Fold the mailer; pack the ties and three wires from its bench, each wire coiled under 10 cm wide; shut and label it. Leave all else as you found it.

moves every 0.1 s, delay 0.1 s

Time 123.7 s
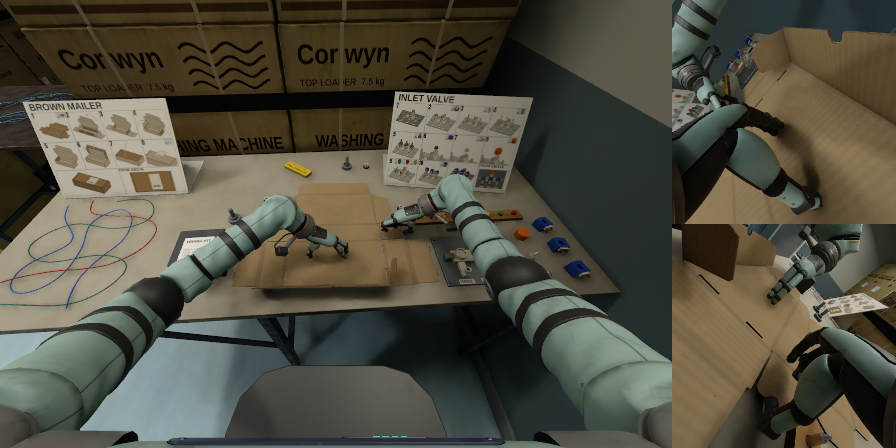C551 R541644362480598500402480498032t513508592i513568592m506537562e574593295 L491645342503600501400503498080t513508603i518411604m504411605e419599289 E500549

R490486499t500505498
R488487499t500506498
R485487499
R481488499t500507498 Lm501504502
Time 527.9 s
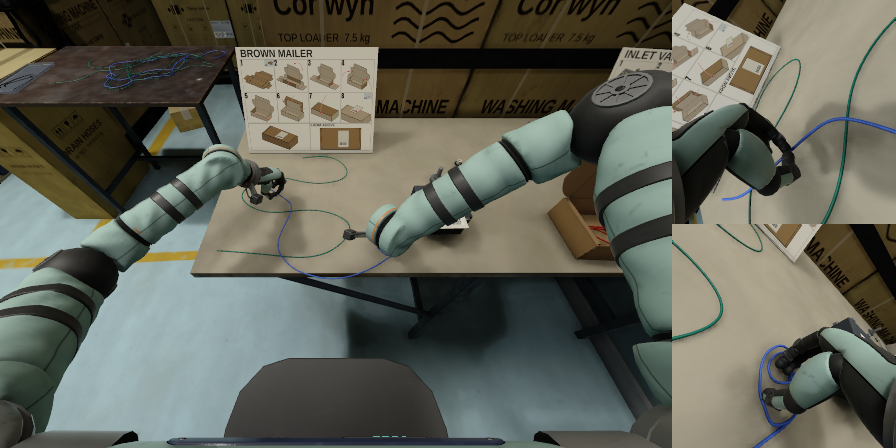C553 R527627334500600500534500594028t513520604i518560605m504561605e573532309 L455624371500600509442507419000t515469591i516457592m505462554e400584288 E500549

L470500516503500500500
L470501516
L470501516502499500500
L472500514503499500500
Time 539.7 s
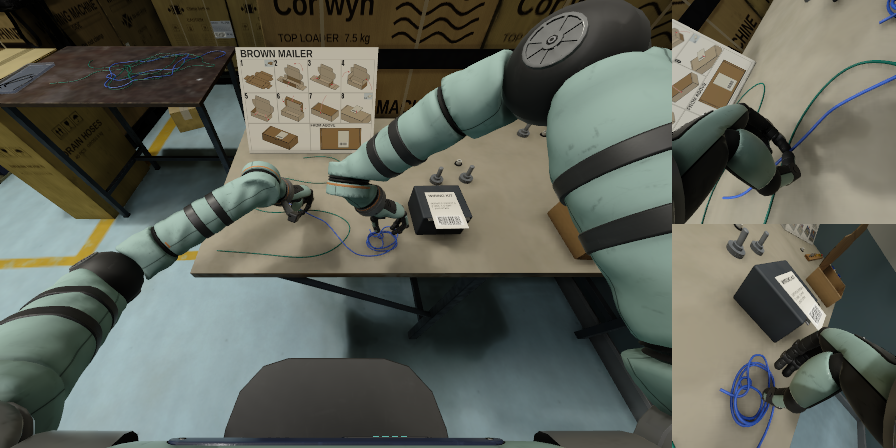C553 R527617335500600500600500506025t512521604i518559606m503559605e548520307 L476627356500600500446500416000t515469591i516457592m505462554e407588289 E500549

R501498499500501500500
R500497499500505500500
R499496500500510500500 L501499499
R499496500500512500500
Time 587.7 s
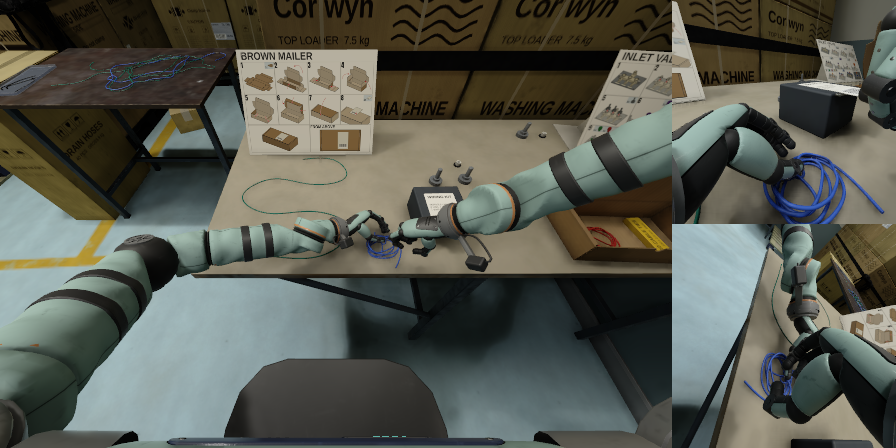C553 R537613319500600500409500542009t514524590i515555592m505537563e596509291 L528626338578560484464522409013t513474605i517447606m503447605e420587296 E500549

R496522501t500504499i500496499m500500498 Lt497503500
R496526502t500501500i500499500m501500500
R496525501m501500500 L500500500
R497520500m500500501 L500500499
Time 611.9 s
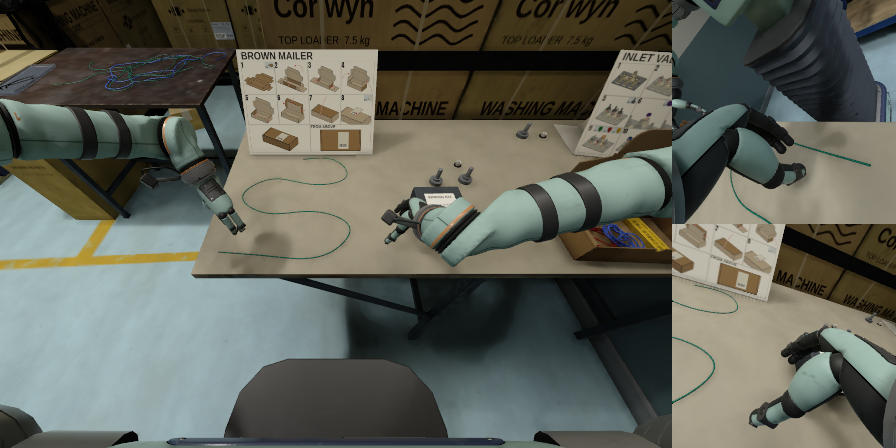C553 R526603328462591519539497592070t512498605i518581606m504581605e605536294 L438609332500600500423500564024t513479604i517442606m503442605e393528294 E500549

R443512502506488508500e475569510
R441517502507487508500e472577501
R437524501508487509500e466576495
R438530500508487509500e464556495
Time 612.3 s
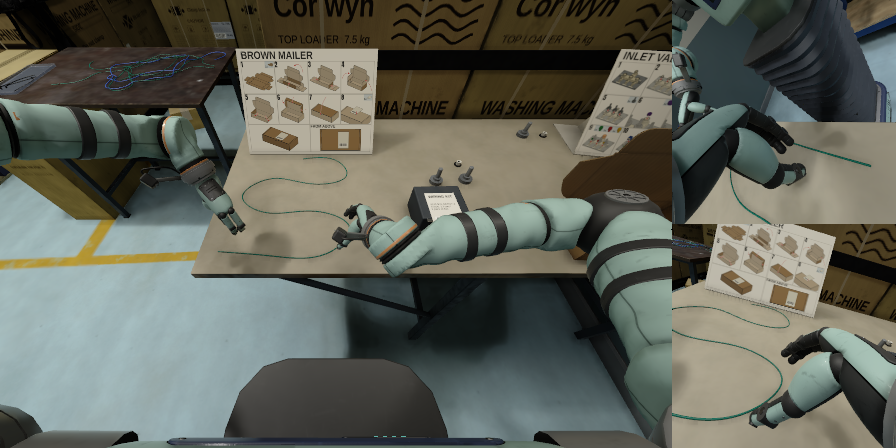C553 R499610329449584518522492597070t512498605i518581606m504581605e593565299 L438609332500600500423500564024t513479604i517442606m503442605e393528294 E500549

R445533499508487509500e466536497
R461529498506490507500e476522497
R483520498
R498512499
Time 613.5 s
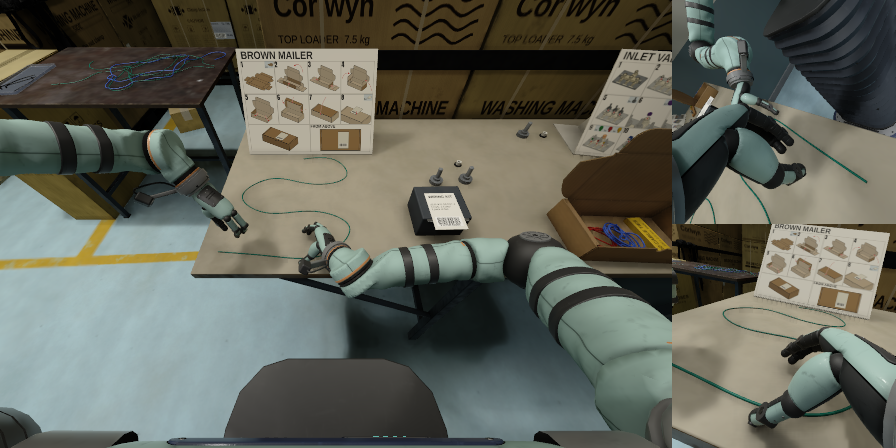C553 R479627329438577516507485599070t513498605i518581606m504581605e577585296 L437613331499600500405499531024t513479604i517442606m503442605e388529289 E500549

Rt499500499 L498513494501452499500e485493480
L499513494501452499500
L499514493500452500500
Rt498500500 L500513494500453499500
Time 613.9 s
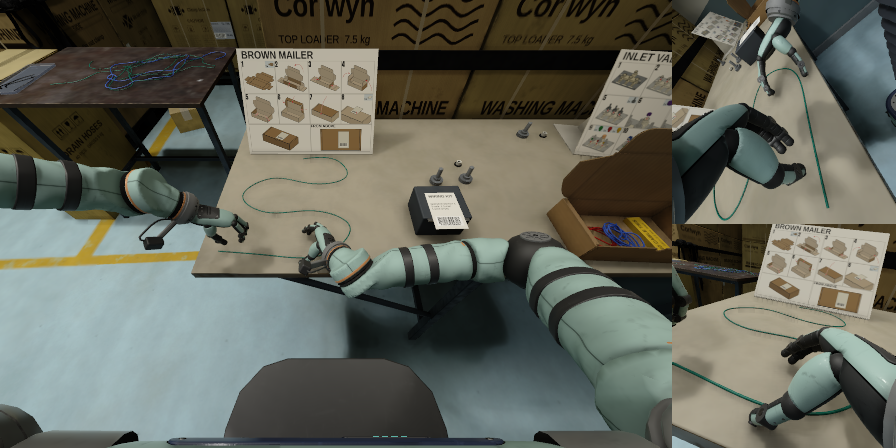C553 R479627329438577516507485599070t513498604i518581606m504581605e578586297 L436620328500600500408499461024t513479604i517442606m503442605e382526281 E500549

Rt498500500 L500507496501460499500e522480516
L499502498501467500500e515490511
R501499499501499500500 L498502498501471501500e509498508
L498507497500480501500e501509505
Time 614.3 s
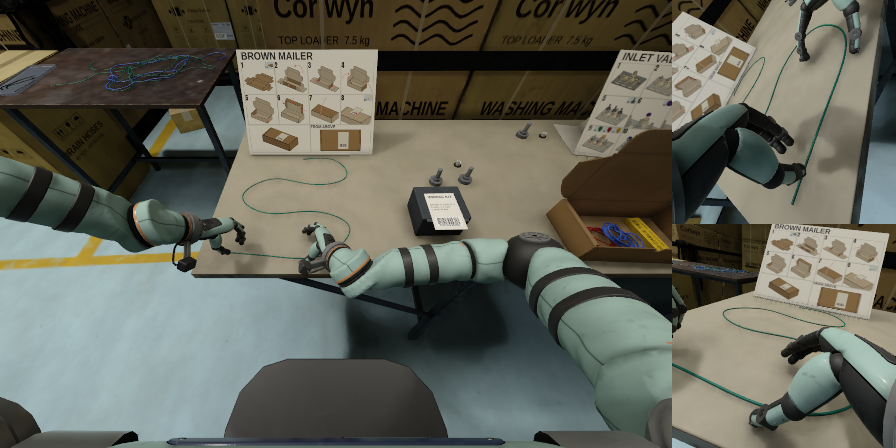C553 R479627329438577516507485599070t513498604i518581606m504581605e577585296 L436624327501600500444501417024t513479604i517442606m503442605e388518286 E500549

L500514498t500501500m500499500e494520503
L502512500500515501500t500506500i500494500m500494500e490520498
L505504501501539500500t500508500i500492500m500492500
Rt498499501 L507500500501552500500i500491500
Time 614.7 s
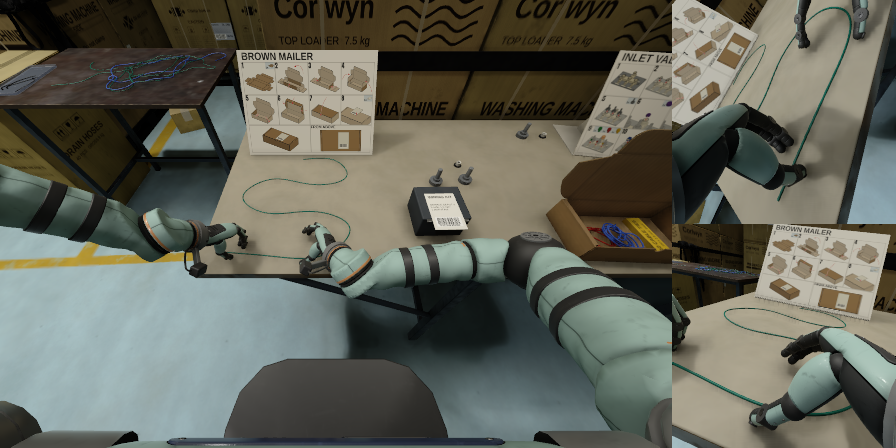C553 R479627329438577516506484599070t513498604i518581606m504581605e578585297 L436628328500600500439500420028t513481604i517442605m503440605e387524287 E500549

L506500500500556501500i501493500m500494500
L505500501500556501500t499503500i501495500
L505500501500556500500i501496500
L506500500499556500500t500501500
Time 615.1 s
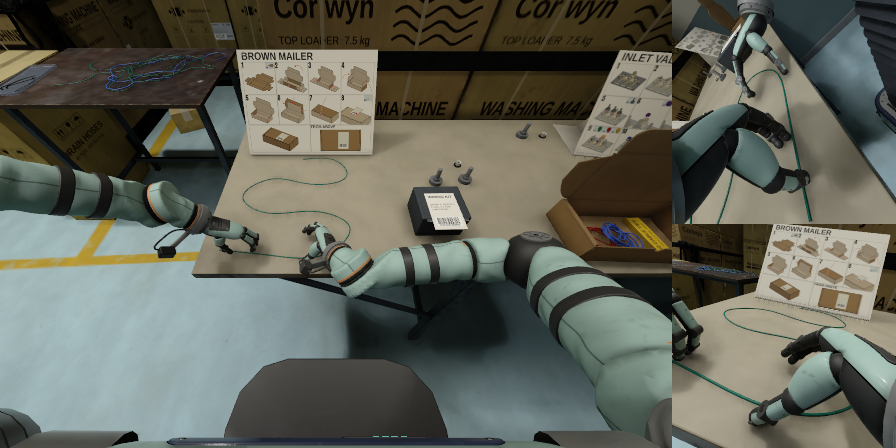C553 R479627330438577516506485599070t513499605i518581606m504581605e578585297 L439628328500600501400500491041t513487604i518433605m503433605e385531287 E500549

Rt497499499 L506500500499556501500
L507500501500556501500t499500500i500499500
Rt497498498 L507500501500556501500t499498500i500501500
L507500501500556501500t499494500i500504500m500502500
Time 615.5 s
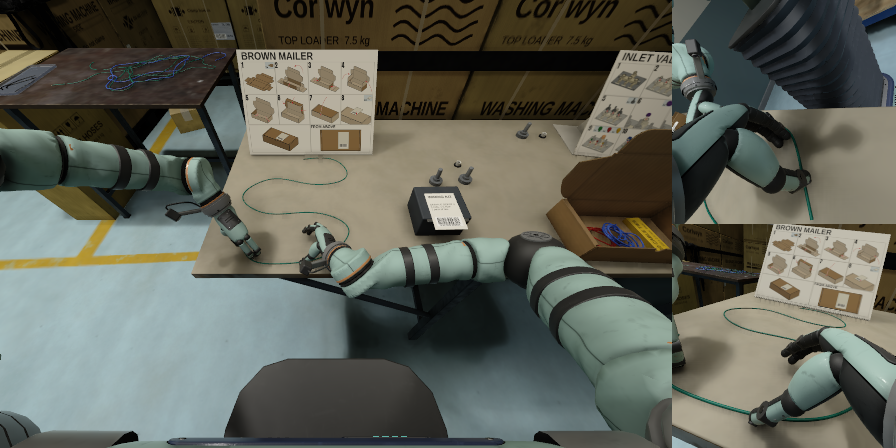C553 R479627329438577516506485599070t513498605i518581606m504581605e578585297 L442628329501600501427500568042t514487604i518432605m503433605e396537298 E500549

L507500501500556501500t499490499i500507500m500503500
L506500501501556502500t499490499
L506500501501556502500t499494499m500503499
L506500501500556502500m500503500e544491511
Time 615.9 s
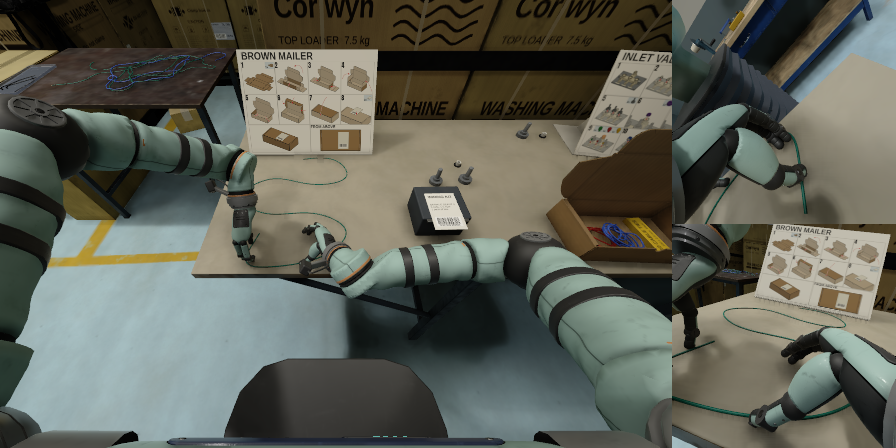C553 R479627329438577516507484599071t513498604i518581606m504581605e577585297 L444628329501600500502500600031t513479604i517436605m503436605e414537307 E500549

L505500502501556501500t500501500e540486507
L505500502501556501500i500502500e531486503
Rt496500500 L505500502501556501500t499502501e524487501
L505500502501556501500t499502501e519488500
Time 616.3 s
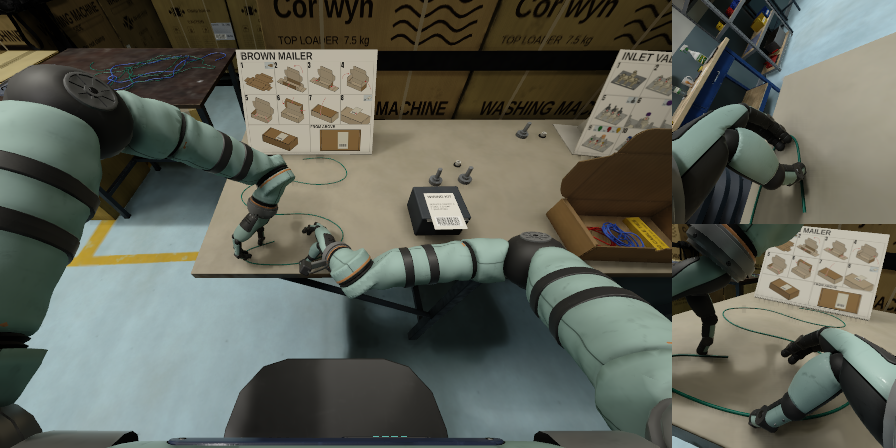C553 R479627329438577516507484599071t513497604i518581606m504581605e577586297 L447628330501600500576500566028t514479603i517437605m503438605e430532310 E500549

L505500502501556501500i501501500e510487498
L506500502501556500500e508487498
Rt497500500 L506500502501556500500e501489497
L505500501501556501500e496489497
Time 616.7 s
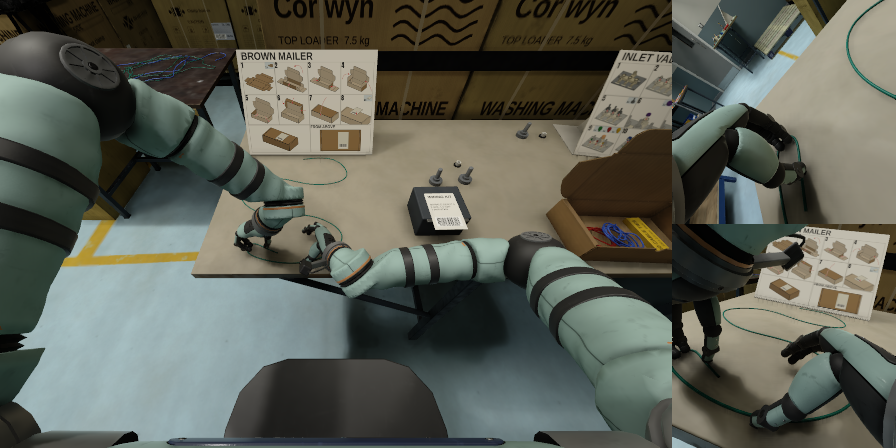C553 R479626329438577516507485599070t512498604i518581606m504581605e577585297 L449628331500600500599500487027t515477604i517438605m503438605e435525309 E500549

Rt497499500 L504500501501556500500i500501500
L503500499500556500500
L501500498500555500500e474494495
L499500498501539500500e467502496
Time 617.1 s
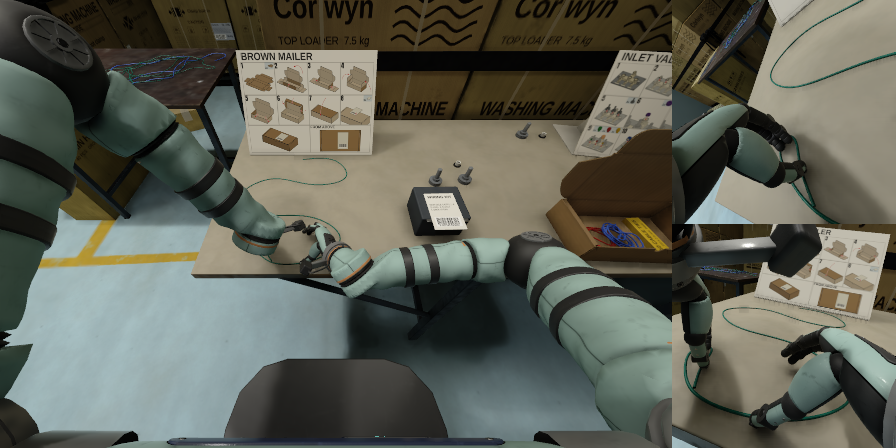C553 R479627329438577516506485599071t512498604i518581606m504581605e577585297 L451628331500600499556500417026t515477604i517438605m503439605e433519308 E500549

Rt497500500 L498500498501517500500
hold
hold
Rt498500500 L499499501501479500500t497501500i500501500m500501500
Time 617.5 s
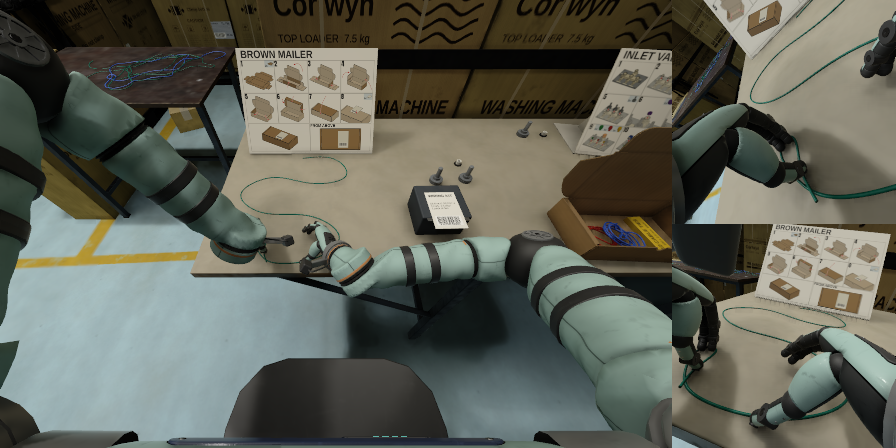C553 R479626329438577516506485599070t512498605i518581606m504581605e578585297 L451628331500600500534500406026t515477604i517438605m503439605e425519306 E500549

L498498501501458500500t498497500i500504500m500502500
L499495500500452500500t500494499i500505500m500503500
L500490500500452500500t500495499i500504499
L500482499500453501500t500506500i500499500m500499500
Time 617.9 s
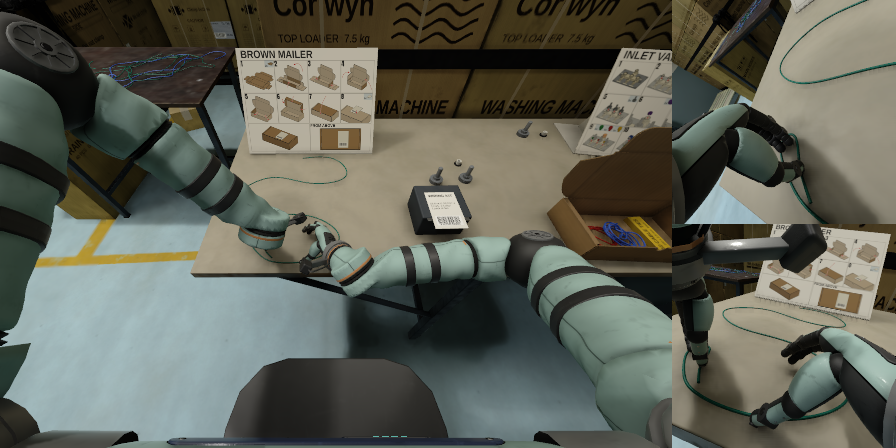C553 R479626329438577516506485599070t512498605i518581606m504581605e578585297 L451627331501600500580499440020t513474604i517443605m503441605e429521308 E500549

Rt498500500 L500477500500453501500t499507501m500499500
Rt499500500 L501478503501449500500
L502481505500445500500
L503483506500443500500
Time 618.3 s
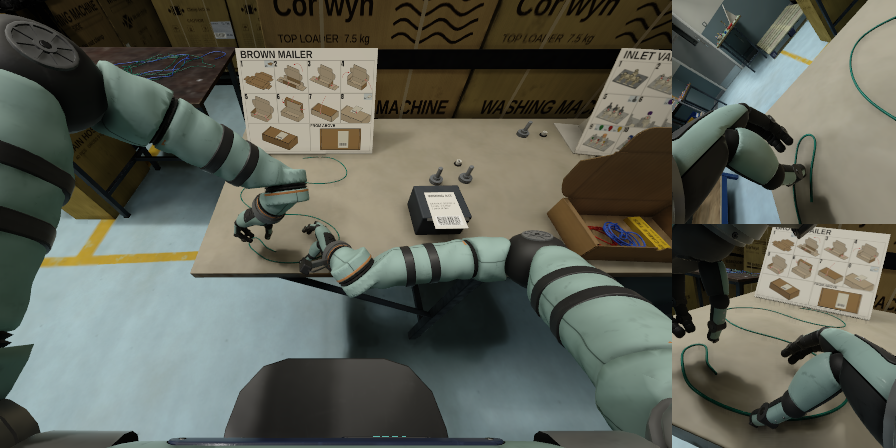C553 R479626329438577516506485599070t512498605i518581606m504581605e578585297 L452618332500600501599499511026t513480604i517441605m503441605e431522308 E500549

L503484507500443500500t500501500
L503484506500444500500
L503484506500444500500
L502487505500444499500
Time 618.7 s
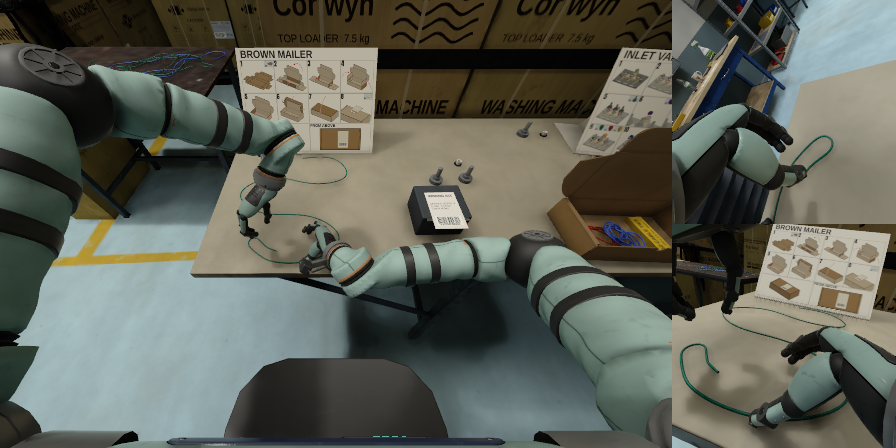C553 R479626329438577516506485599071t513498605i518581606m504581605e578585296 L453612335500600501556499583027t513481604i517441605m503441605e428527309 E500549

L501490503500444499500
L500494501500444500500
L499498500500444500500
L498499499500444499500
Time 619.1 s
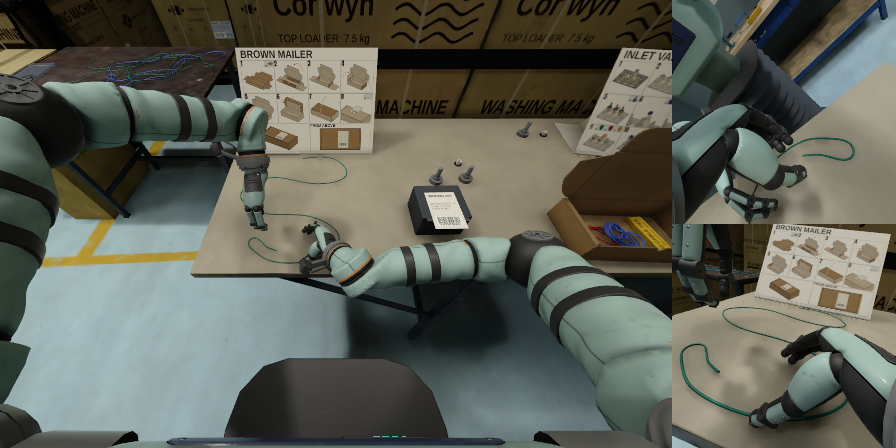C553 R479626329438577516506485599071t513498605i518581606m504581605e578585296 L454608336499600500474499597027t513481604i517441605m503441605e416533307 E500549

L499499498500448499500
L500499498500467499500
hold
L500499499501498499500
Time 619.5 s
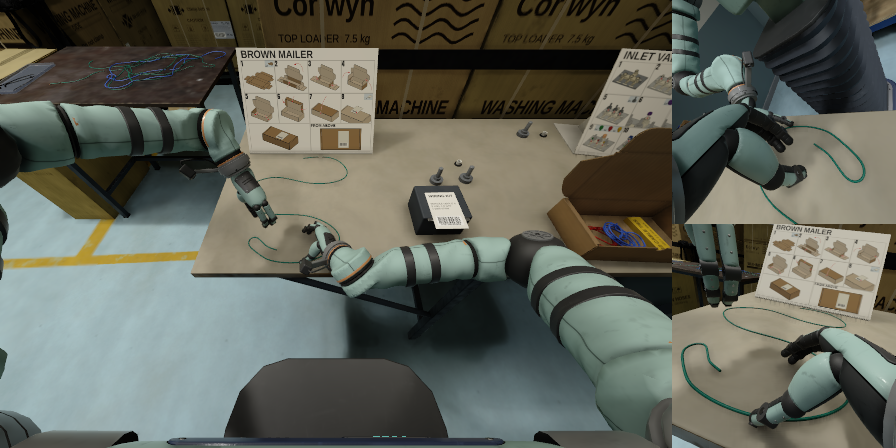C553 R479626329438577516506485599070t513498605i518581606m504581605e578585297 L454609336500600500423500564027t513481604i517441605m503441605e401535300 E500549

Rt499500499
L501499499
L500500499500498500500t500499500i500501500m500501500
Rt498501500 L498510497500484500500t500496500i500502500
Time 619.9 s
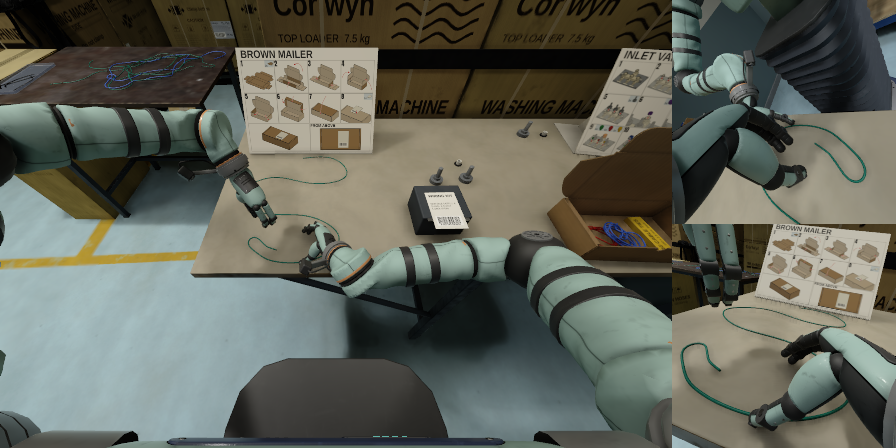C553 R479626329438577516506485599071t513497604i518581606m504581605e578585296 L454609336500600500423500563027t513481604i517441605m503441605e400535299 E500549

L496520495500469500500t500499500i500501500
L494524494500462500500t500495500i500503500m500501500
L494524494501461500500t500501500i500499500
L496520495501461500500i500499500
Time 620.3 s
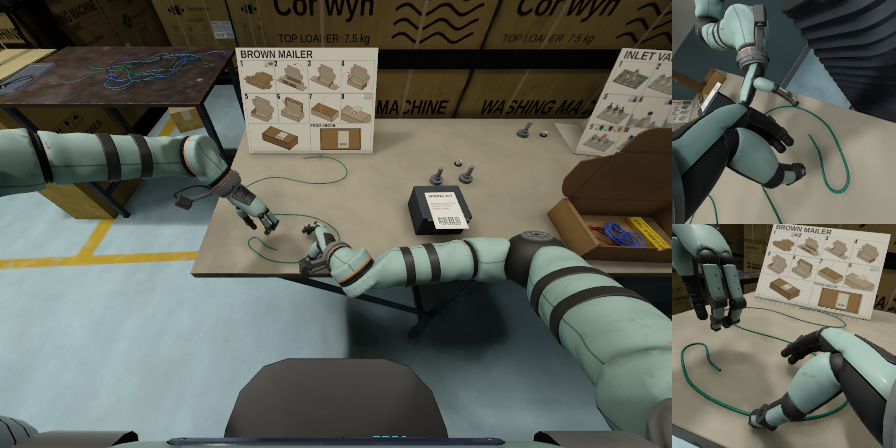C553 R479626329438577516506485599071t513498604i518581606m504581605e578585296 L452618335500600500403500523022t513478604i517443605m504442605e392539294 E500549

L498515496500464499500
Rt498501501 L499516497500477499500
L500517498501495500500t500503500i500497500m500497500
L500511498501522501500t500508500i500493500m500492500
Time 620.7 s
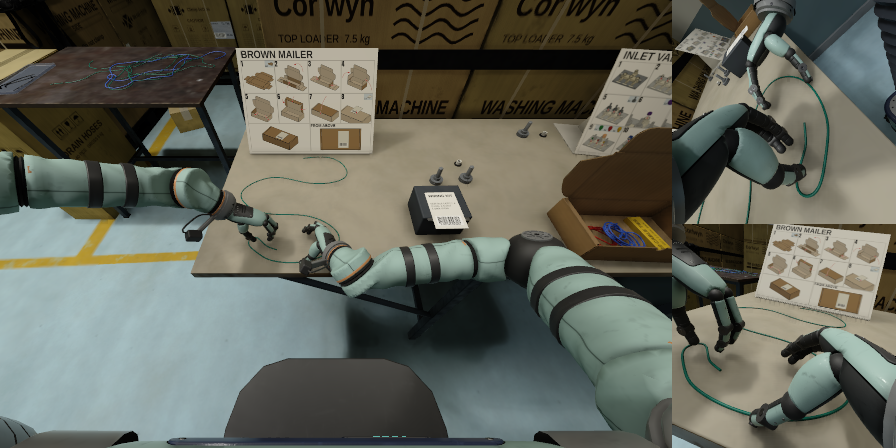C553 R479626329438577516506485599070t513498605i518581606m504581605e578585297 L451626334500600500402500482025t512480604i517442605m504442605e386539290 E500549

Rt498501500 L501503497500544500500t500507500
L501500497500553500500i500494500
L501500497500555500500t500503500i501496500
L501500497500555500500
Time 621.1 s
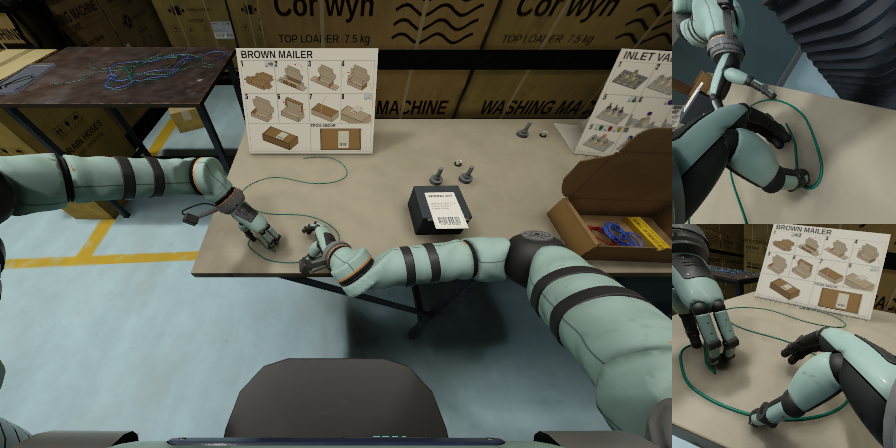C553 R479626329438577516506485599070t513498605i518581606m504581605e578585297 L451628333500600501410500544038t513486604i517435605m503435605e392546295 E500549

L501500497500555501500
L501500497500555501500
L501499497500555501500t497502501i500499501e545492519
L501499497500555501500
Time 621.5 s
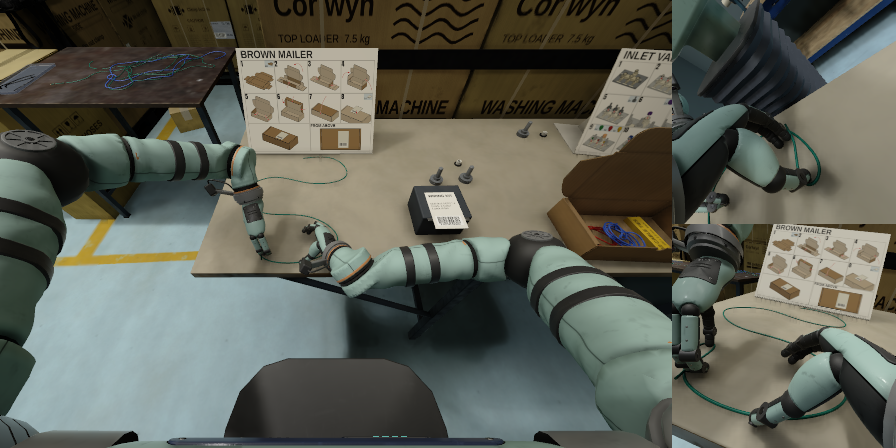C553 R479626329438577516506485599070t513498605i518581606m504581605e578585297 L451628332501600500471500596040t514486604i518434605m503434605e408546305 E500549

Rt497501499 L500500497501555502500t497502500
L499500497501555502500
L499500498500556501500
L499500499500556501500
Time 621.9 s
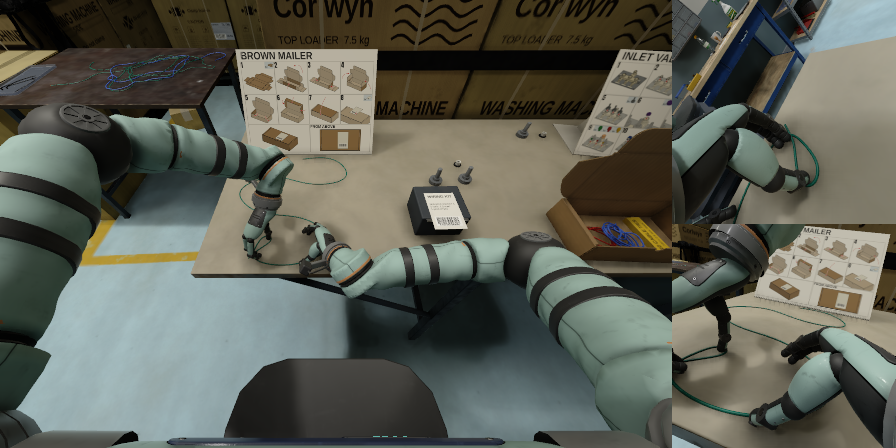C553 R478627329438577516507485599070t513498604i518581606m504581605e577585297 L451628331501600500551500586040t512487605i517434606m504434605e423541310 E500549

L499500500501556501500t499502500i502498500
L499500501501555500500
L499500500500555500500
Rt497501501 L499500500501555501500
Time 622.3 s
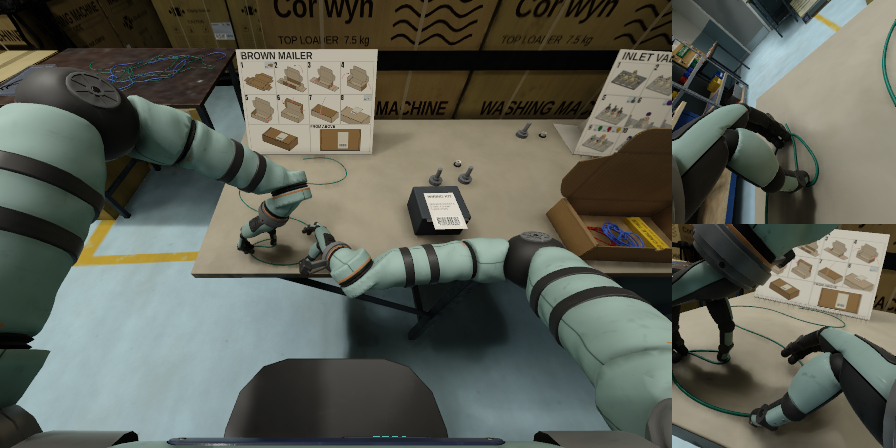C553 R479627329438577516507484599070t513498604i518581606m504581605e577585297 L451628331500600500598500521040t512487604i518434605m504434605e431532310 E500549

L500500500501555500500
L500500499500555500500
L499500498500555501500
L499500498500555500500
